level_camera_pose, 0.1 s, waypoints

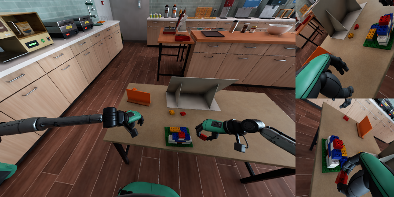R 299 537 251, 1 100 0, -80 0 60, 25, tips 15 25 124, 23 66 125, 6 66 125, -10 43 56, -22 42 51. L -68 504 292, -1 100 1, -61 0 -79, 39, tips 15 -20 124, 24 -74 125, 6 -74 125, -10 -40 66, -21 -39 60. Base. Head 7 40. Camera 1351, -1 70 72, 100 1 0
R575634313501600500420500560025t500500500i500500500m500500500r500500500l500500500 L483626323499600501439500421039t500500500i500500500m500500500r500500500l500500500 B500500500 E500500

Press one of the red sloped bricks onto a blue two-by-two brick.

R565630314500600500455500589010t505537484i498481493m499482492r500499500l501499501 L483626323500600501440500420039i500498500m500499500r500500499 E496497
